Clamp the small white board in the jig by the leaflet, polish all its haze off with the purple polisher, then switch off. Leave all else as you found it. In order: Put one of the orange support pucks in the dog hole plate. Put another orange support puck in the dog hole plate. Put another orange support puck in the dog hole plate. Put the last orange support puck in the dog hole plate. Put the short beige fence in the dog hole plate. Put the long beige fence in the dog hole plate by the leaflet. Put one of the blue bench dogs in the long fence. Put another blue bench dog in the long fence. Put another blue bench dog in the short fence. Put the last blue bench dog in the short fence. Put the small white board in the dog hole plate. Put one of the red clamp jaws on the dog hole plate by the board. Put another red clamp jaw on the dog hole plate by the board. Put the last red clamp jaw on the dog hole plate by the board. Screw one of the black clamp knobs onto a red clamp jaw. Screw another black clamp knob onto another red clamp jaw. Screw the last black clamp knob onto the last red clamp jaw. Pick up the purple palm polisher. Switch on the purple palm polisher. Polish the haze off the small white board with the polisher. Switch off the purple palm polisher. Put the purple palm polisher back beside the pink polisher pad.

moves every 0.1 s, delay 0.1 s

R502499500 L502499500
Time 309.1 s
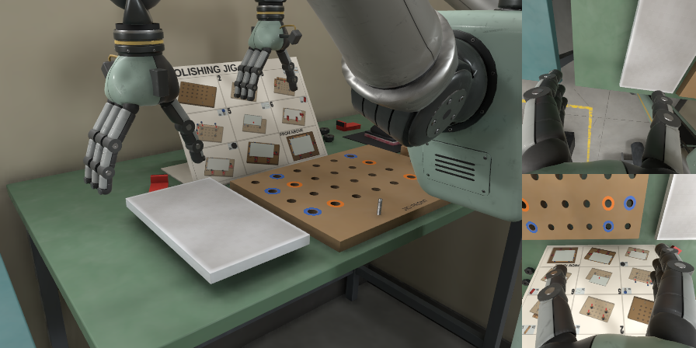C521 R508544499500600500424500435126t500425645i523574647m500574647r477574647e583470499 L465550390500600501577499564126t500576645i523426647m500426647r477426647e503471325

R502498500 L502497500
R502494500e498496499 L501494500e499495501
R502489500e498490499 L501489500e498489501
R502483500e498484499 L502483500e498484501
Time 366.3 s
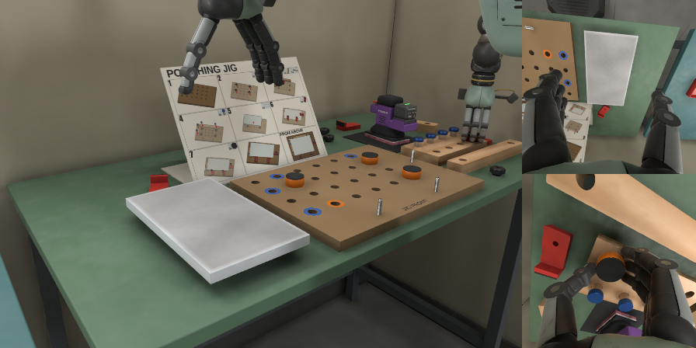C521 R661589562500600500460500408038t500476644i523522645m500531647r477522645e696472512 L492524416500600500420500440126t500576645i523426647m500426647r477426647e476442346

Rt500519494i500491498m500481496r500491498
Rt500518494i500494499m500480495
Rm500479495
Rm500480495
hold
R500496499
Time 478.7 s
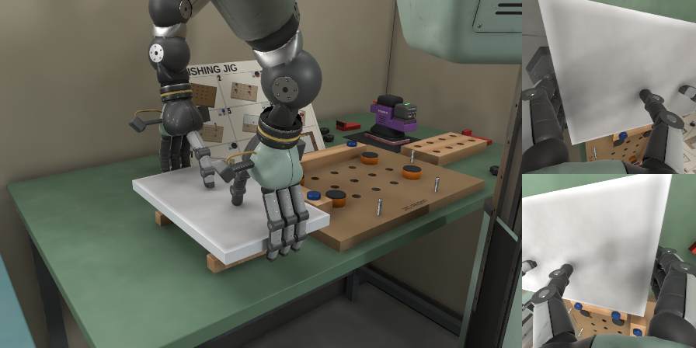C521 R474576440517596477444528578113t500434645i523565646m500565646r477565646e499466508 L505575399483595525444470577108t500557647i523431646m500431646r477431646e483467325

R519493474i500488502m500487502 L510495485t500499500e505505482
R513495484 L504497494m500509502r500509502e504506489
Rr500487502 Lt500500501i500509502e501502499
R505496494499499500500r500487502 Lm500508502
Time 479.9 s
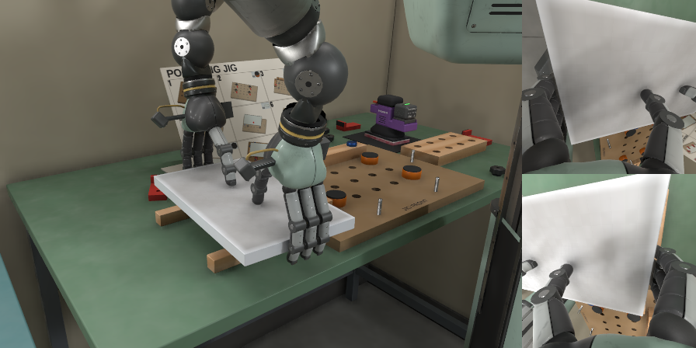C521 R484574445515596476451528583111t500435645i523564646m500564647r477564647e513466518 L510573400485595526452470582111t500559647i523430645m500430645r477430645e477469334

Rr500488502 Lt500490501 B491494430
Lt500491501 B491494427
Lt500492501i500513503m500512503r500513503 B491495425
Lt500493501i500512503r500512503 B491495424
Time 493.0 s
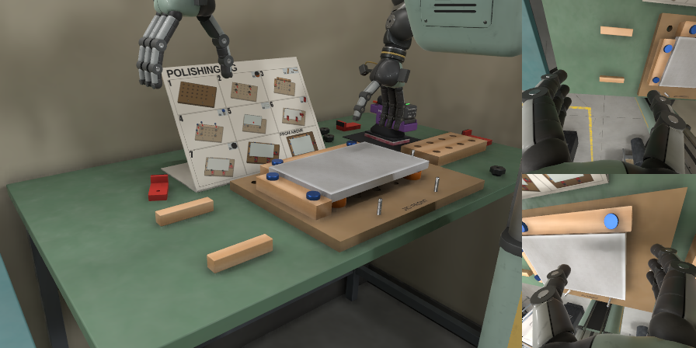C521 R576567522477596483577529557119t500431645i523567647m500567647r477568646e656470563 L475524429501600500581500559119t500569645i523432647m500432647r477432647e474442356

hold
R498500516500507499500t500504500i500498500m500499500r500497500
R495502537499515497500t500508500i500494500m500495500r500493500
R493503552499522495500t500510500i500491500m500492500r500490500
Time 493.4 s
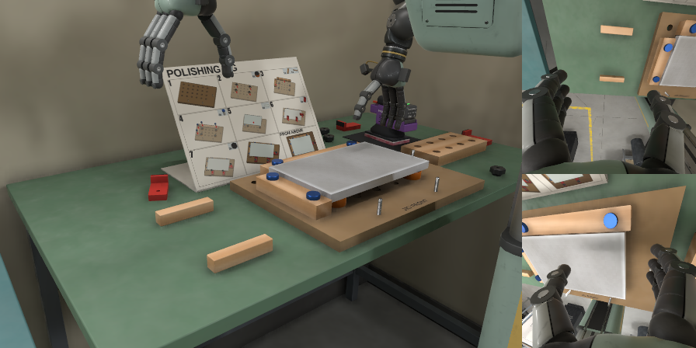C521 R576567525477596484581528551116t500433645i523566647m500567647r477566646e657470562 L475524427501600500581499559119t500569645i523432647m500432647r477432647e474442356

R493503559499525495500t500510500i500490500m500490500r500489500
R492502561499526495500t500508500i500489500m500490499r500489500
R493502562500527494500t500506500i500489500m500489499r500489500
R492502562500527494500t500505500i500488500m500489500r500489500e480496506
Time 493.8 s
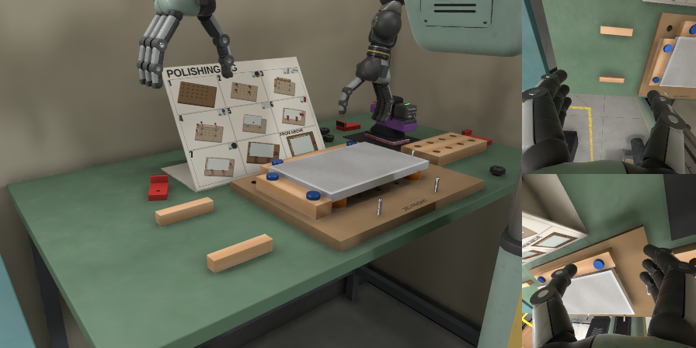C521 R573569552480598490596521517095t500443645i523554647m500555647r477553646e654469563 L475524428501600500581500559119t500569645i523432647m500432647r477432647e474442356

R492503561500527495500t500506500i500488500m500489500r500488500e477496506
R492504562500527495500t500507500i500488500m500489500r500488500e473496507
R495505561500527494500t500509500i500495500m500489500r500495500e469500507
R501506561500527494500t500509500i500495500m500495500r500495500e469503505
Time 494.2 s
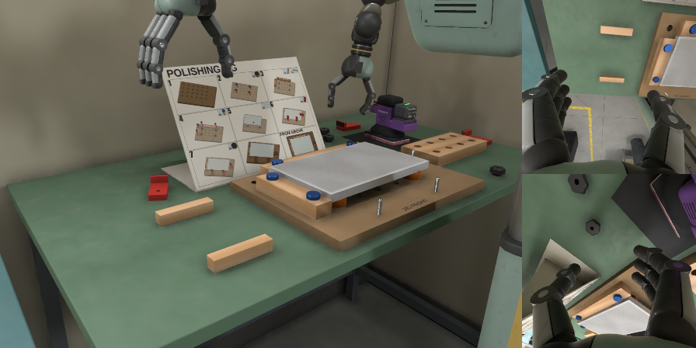C521 R569571579486599496596513477076t500449645i523540647m500542646r477540646e643468566 L475524428500600500581500559119t500569645i523432647m500432647r477432647e474442356

R508509561500528494500t500510500i500496500m500495500r500497500
R515512558500527495500t500510500
R519514552500525495500t500502500m500496500r500497500
R520513544500522495500t500511499i500492499m500492499r500492499
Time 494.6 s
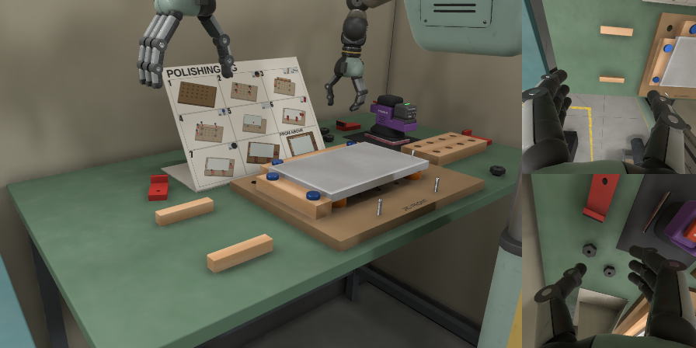C521 R575576608495600499577503437059t500459645i523536647m500536646r477536646e631471567 L475524428501600500581500559119t500569645i523432647m500432647r477432647e474443356

R518511536501518496500t500502500i500499500m500499500r500499500
R515508527501514497500t500505500i500498500m500499500r500499500
R511505518501510498500t500499500i500503500m500504500r500504500
R506503510501505499500i500503500r500503500
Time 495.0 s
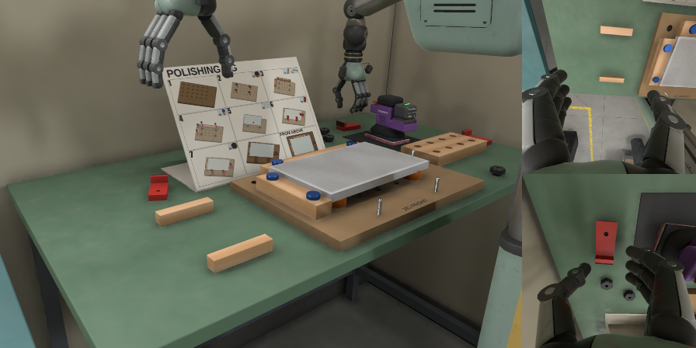C521 R580580620499600500563500422053t500463645i523533647m500534646r477534646e622476566 L475524428500600500581500559119t500569645i523432647m500432647r477432647e474443356

R503501504500502499500t500499500m500502500
R501499500
hold
hold
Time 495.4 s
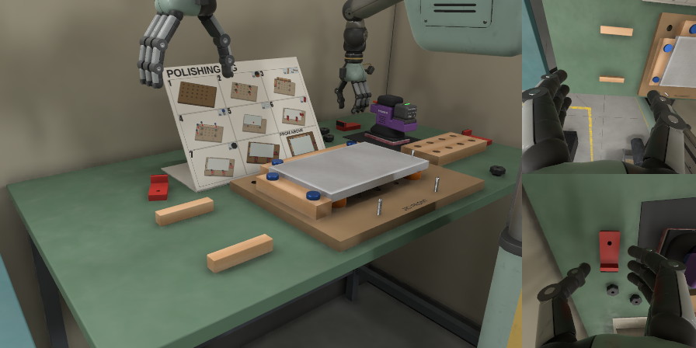C521 R582581622501600500560499420056t500462645i523536647m500536646r477536646e620477566 L475524428501600500581500559119t500569645i523432647m500432647r477432647e474443356

hold
R501499499
hold
R501499499
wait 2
R500510498500503501500
R499521498500506501500
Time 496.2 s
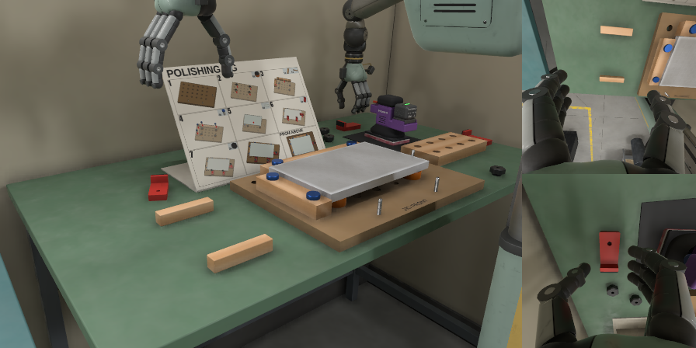C521 R581581622500600500560500420056t500462645i523536647m500536646r477536646e620478566 L475524428501600500581500559119t500569645i523432647m500432647r477432647e474443356

R498525498501506500500
R498523498501505500500
R500519498
R501515498
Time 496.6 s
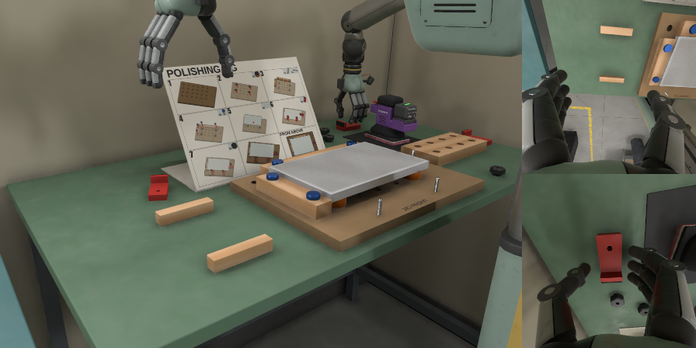C521 R581592622500600500553500415056t500462645i523536647m500536646r477536646e615485564 L475524428501600500581500559119t500569645i523432647m500432647r477432647e474443356

R501511499
R501508499
R501504498
R501501498
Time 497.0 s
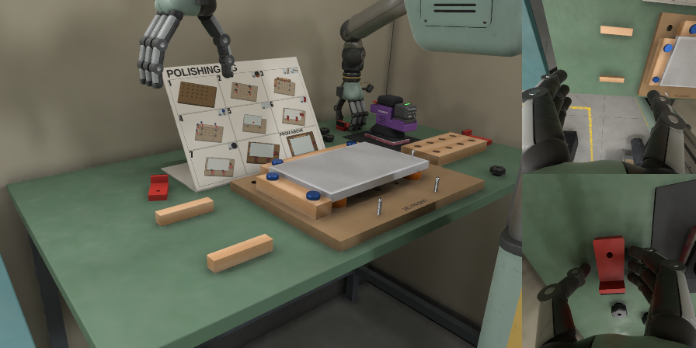C521 R581597622500600500553500415056t500462645i523536646m500536646r477536646e613488563 L475524428501600500581500559119t500569645i523432647m500432647r477432647e474443356

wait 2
R501500499
R501499499t500502500i500499501m500499501r500499501
Rt500505500i500495500m500495500r500495500
Rt500509500i500492500m500492500r500491500
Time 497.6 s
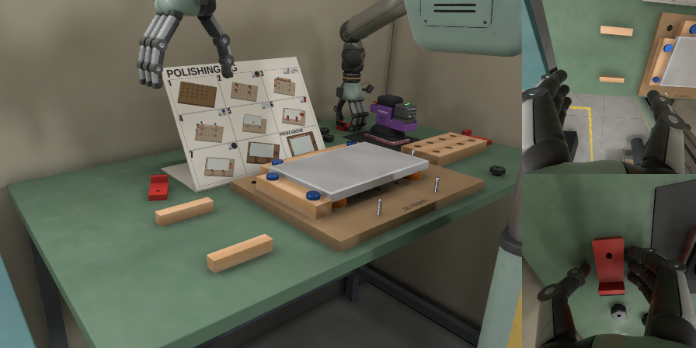C521 R581597622500600500553500415054t500464645i523535647m500535647r477535647e613488563 L475524428501600500581499559119t500569645i523432647m500432647r477432647e474443356

R501499499t500511500i500489500m500489500r500489500
Rt500511500i500489500m500489500r500489500
Rt500506499i500497500m500497500r500497500
Rt500514495i500494498m500494498r500494498
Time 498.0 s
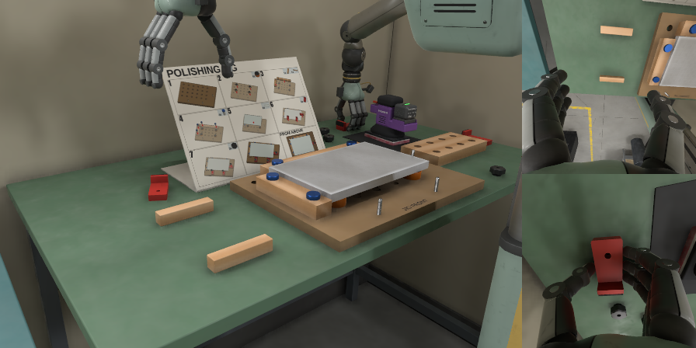C521 R581596622500600500553500415037t500472645i523526647m500526647r477526647e613488564 L475524428501600500581500559119t500569645i523432647m500432647r477432647e474443356

Rt500522492i500490497m500490497r500490497
Rt500523491i500488496m500488496r500488496
Rt500523492i500487497m500487497r500487497
Rt500522492
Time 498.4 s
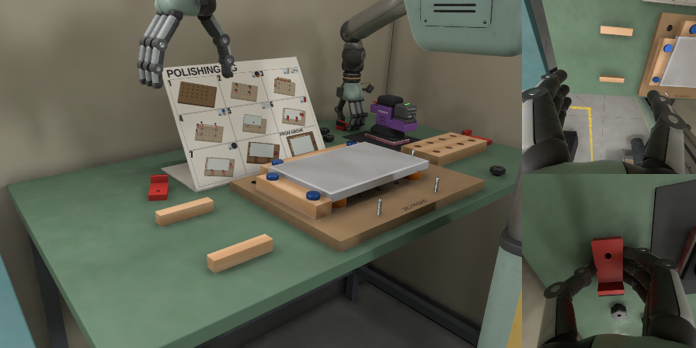C521 R581597622500600500553500415034t500474644i523526646m500526646r477526646e614488564 L475524428501600500581500559119t500569645i523432647m500432647r477432647e474443356

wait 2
R501482499
R501463499500498500500
R501448498500497500500
R501440496500495500500
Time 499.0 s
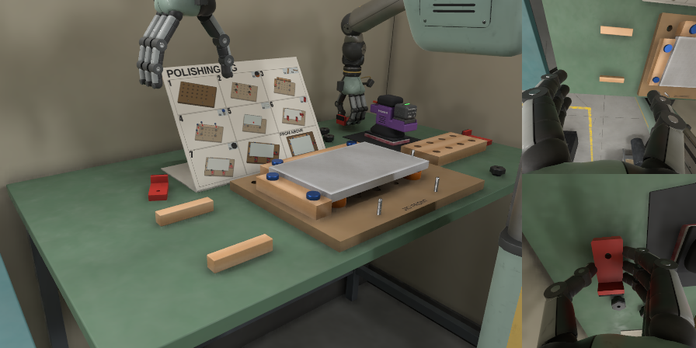C521 R581587622500600501555501416034t500474644i523526646m500526646r477526647e620479566 L475524428501600500581500559119t500569645i523432647m500432647r477432647e474443356

R499437492500494500500
R496442485499494500500e515466502
R489453470499494500500e517472500
R484469455500494500500e516476498
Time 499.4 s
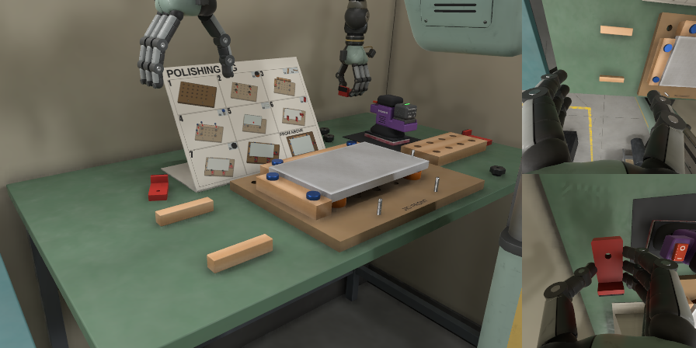C521 R579561617499600501562501421034t500474644i523526646m500526646r477526647e630464567 L475524428501600500581500559119t500569645i523432647m500432647r477432647e474442356

R480483445500494500500
R480494442499494499500
R478498441499494500500e496492500
R478500440499495500500e491491500
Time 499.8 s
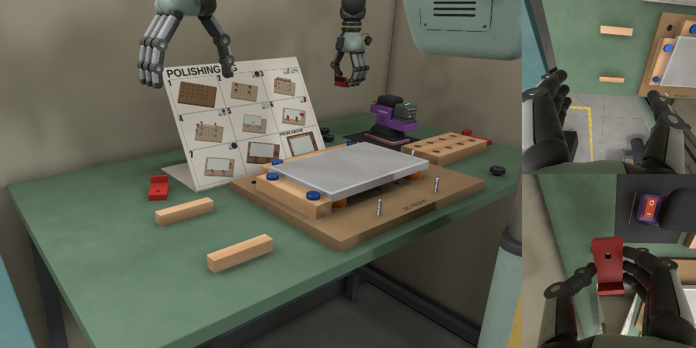C521 R569555591500600501569501428034t500474644i523526646m500526646r477526647e635459566 L475524428501600500581500559119t500569645i523432647m500432647r477432647e474443356

R478500442500495500500e486494500
R479501441500495500500e482498500
R478500440500494500500
R479503441499494500500
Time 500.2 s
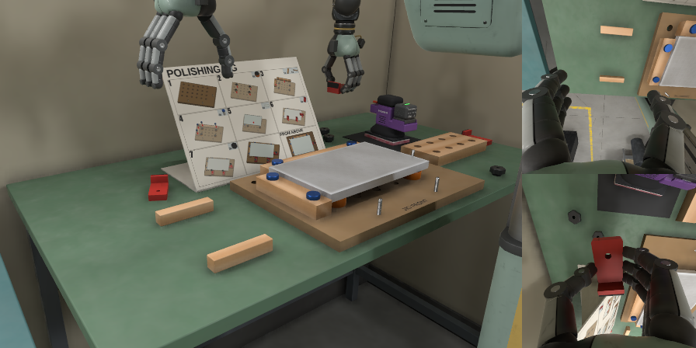C521 R560556569500600501574501433034t500474644i523526646m500526646r477526647e628457566 L475524428501600500581500559119t500569645i523432647m500432647r477432647e474442356

R479510444499495500500
R480518446499495500500
R482527451499495500500e462513496
R484532456500495501500e462516494
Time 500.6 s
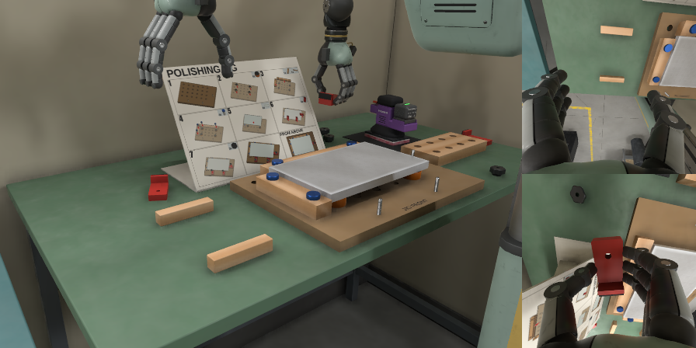C521 R550563542500600500580500440034t500474644i523526646m500526646r477526647e613461565 L475524428501600500581500559119t500569645i523432647m500432647r477432647e474443356

R488532464500495501500
R491527472500496500500
R494521480500497500500
R496514486e488515496
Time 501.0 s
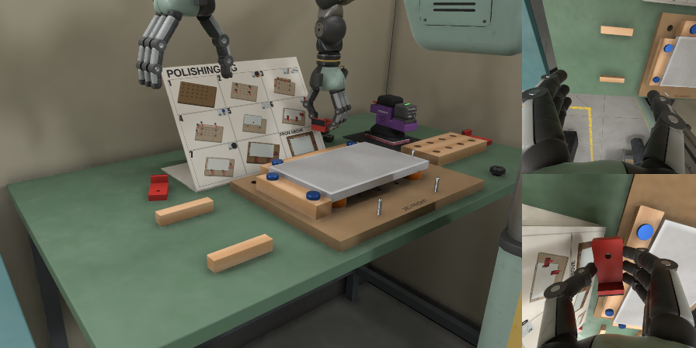C521 R545575530500600501583500444034t500474644i523526646m500526646r477526647e601468562 L475524428501600500581499559119t500569645i523432647m500432647r477432647e474442356

R498508492e495513498
R500503497e500507500
Re500501500
hold
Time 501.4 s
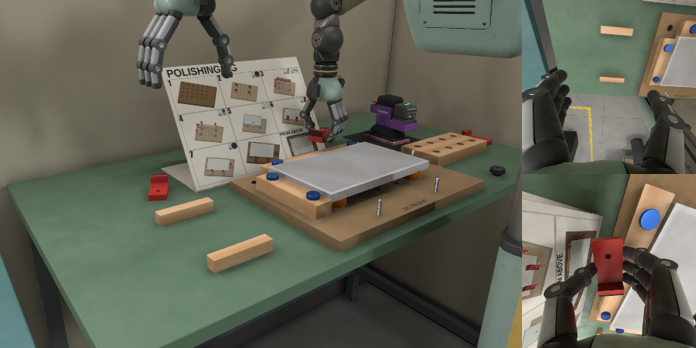C521 R544578527500600501583500445034t500474644i523526646m500526646r477526647e599472562 L475524428501600500581499559119t500569645i523432647m500432647r477432647e474443356

hold
hold
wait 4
B498501496
B491503483
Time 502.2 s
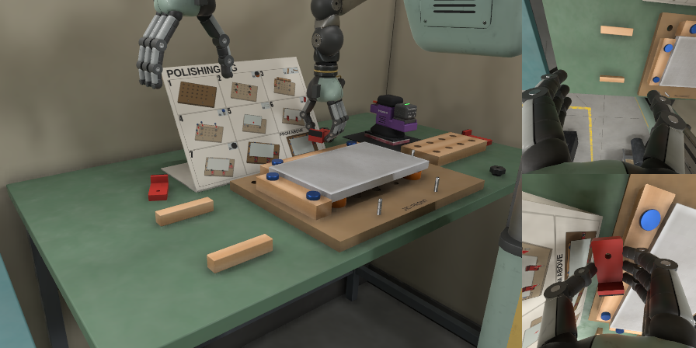C521 R544578527500600501583500445034t500474644i523526646m500526646r477526647e600472562 L475524428501600500581499559119t500569645i523432647m500432647r477432647e474443356

R502499500 B481507467
B472512451
R505497497500499501500 B465515441
R503498497 B462516435
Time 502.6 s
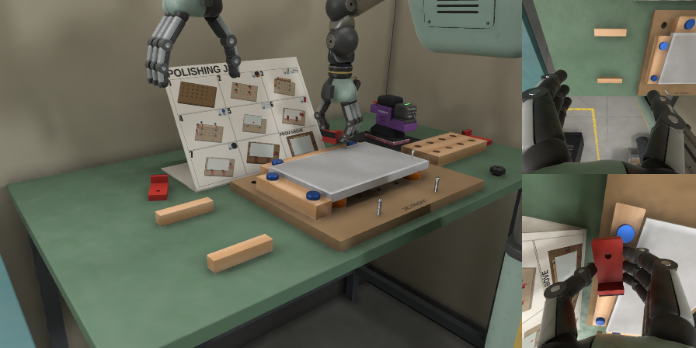C521 R564578523500600500575500434034t500474644i523526646m500526646r477526647e624472550 L481524435501600500588499547119t500569645i523432647m500432647r477432647e471443362

B462516435
B466515439
B471512449
B480508464
